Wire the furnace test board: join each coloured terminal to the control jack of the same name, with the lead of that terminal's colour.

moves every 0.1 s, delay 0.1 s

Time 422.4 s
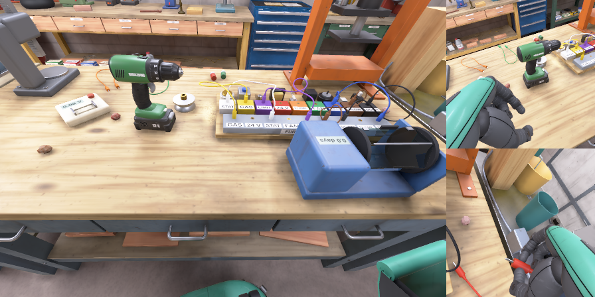C547 R667550353505600497574498568002t518534606i519557609m507544565r490542557l478542552e626530261 L405529302548588497495500400010t515471624i515435626m507457574r490460566l478461559e377518201 E486540

R496446494491497493500
R496446495492497493500
R495446495494497492500
R494446497498498490500
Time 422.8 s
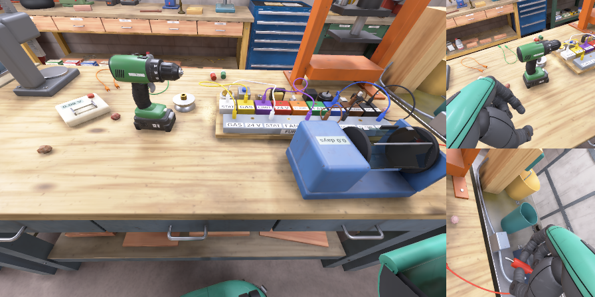C547 R665527350516598486570499571002t518534606i518557609m507545563r490543556l478542551e621525272 L405529302548588497495500400010t515471624i515435626m507457574r490460566l478461559e377518201 E486540

R493445499502498489500
R491446501506499488500e492486508
R490448502510500487500e496488503
R491450503512500486500
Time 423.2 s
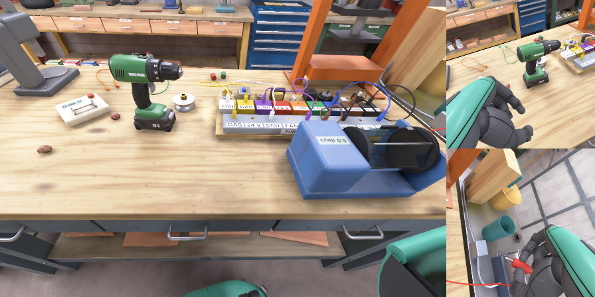C547 R663506350529595490568487572002t518534606i518557609m507545563r490543556l478542551e618520276 L405529302548588497495500400010t515471624i515435626m507457574r490460566l478461559e377517201 E486540

R490451505513500486500
R490453505514500487500
R490452505514500487500
R491453504514500486500
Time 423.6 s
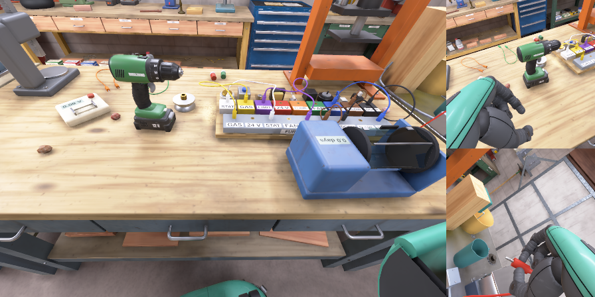C547 R659482352550586510562457566002t518534606i518557609m507545563r490543556l478542551e616516278 L405529302548588497495500400010t515471624i515435626m507457574r490460566l478461559e377517201 E486540

R490453504514500486500
R490453504514500487500
R490453505514500487500e494489504
R491454505514500487500e494490503
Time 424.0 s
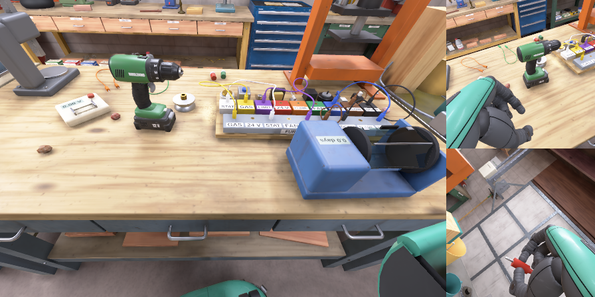C547 R656460355565571527551433554002t518534606i518557609m507545563r490543556l478542551e613512281 L405529302548588497495500400010t515471624i515435626m507457574r490460566l478461559e377517201 E486540

R490454505514500486500e494491503
R486454504513499486500
R479456503512499487500
R467466501510497489500
